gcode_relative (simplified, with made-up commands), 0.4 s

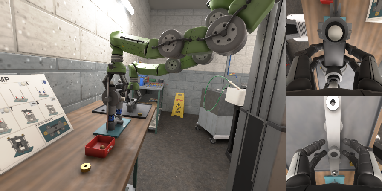R 561 -404 68, 0 0 -100, -100 4 0, 44, tips 19 -30 146, 18 30 146, -18 30 146, -18 -30 147. L 578 -57 195, 0 7 -100, 100 -3 0, 47, tips 19 31 146, 18 -32 145, -18 -32 146, -18 31 146. Base. Camera 334 649 318, 14 -97 -18, -99 -15 6

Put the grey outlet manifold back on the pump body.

T1 G91 G1 X0.0 Y0.0 Z0.0 A0.0 B0.0 C0.0 S44.1
T2 G91 G1 X0.2 Y0.3 Z-5.6 A0.5 B0.4 C0.0 S31.8
T2 M100 (middle) 0.0 0.0 -1.0
